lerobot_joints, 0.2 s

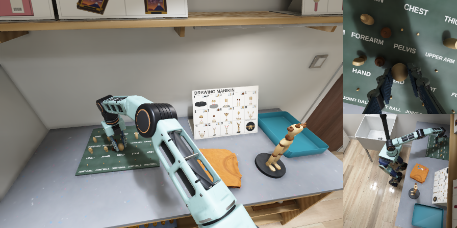R joints -32 69 25 48 -25 67 12, 533 450 829, -1 0 -100, 64 -77 0, 32. Torso joints 344. Base. Head 3 39. Camera 6 139 1492, 78 4 -63, 5 -100 0
{"j1.pos": -32.1, "j2.pos": 69.2, "j3.pos": 24.6, "j4.pos": 48.0, "j5.pos": -24.8, "j6.pos": 67.2, "j7.pos": 11.7, "grip.pos": 23, "t1.pos": 344.3, "forward.pos": 0.0, "left.pos": 0.0, "turn_left.pos": 0.0, "pan.pos": 2.9, "tilt.pos": 38.9}

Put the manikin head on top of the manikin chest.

{"j1.pos": -31.4, "j2.pos": 65.2, "j3.pos": 24.5, "j4.pos": 50.3, "j5.pos": -23.6, "j6.pos": 68.8, "j7.pos": 13.9, "grip.pos": 0, "t1.pos": 344.5, "forward.pos": -0.2, "left.pos": -0.1, "turn_left.pos": 0.0, "pan.pos": 3.0, "tilt.pos": 39.0}
